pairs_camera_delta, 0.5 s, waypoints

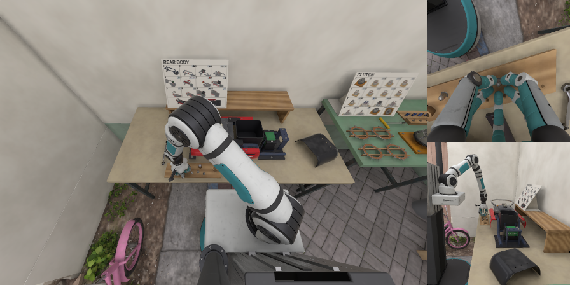R -200 185 916, 0 54 84, -30 -80 52, 21, tips 0 -19 146, 18 -5 146, 11 15 146, -11 15 146, -18 -6 146. Base. Head 0 57. Camera 906, 0 -54 -84

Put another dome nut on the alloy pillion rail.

position x=+0 y=+7 z=+12 rotation rx=+0.1 ry=-0.1 rz=+0.0 grip=-1 thumb thumb_x=+0 thumb_y=+2 thumb_z=+0 index index_x=-1 index_y=+0 index_z=+0 middle middle_x=-1 middle_y=-1 middle_z=+0 ring ring_x=+1 ring_y=-1 ring_z=+0 little little_x=+1 little_y=+1 little_z=+0 | base forward=+0 left=+0 turn_left=+0.0
